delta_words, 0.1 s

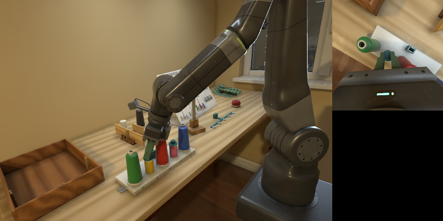R -82 333 542, -34 94 5, 15 0 99, 17. Base. Camera 419, -2 33 94, 100 7 0

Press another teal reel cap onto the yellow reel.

R right 0 tipaway 0 open 10 B500500500
